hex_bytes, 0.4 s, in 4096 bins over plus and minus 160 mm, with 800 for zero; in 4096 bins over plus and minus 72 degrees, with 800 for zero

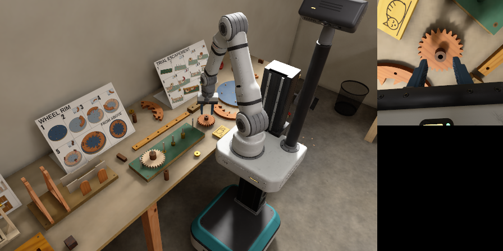R 103 1058 1277, 0 100 0, -100 0 4, 45. Base. Camera 1113, 0 67 74, 100 0 0

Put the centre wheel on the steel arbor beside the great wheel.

81981098B7F980080EB1F800800800
